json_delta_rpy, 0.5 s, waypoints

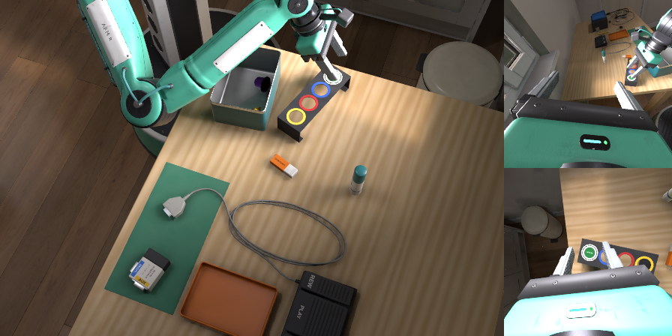R 565 90 903, 38 32 -87, 63 -77 0, 56. L 568 353 1136, 64 -67 -38, -76 -49 -43, 110. Camera 1146 -440 1973, -39 21 -90, 53 85 -4

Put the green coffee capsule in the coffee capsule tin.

{"right": {"position": {"x": -1.3, "y": -1.3, "z": -37.6}, "grip": 0.39}, "left": {"position": {"x": -0.1, "y": -0.1, "z": 0.1}, "rotation": {"roll": 0.1, "pitch": -0.1, "yaw": 0.0}}}
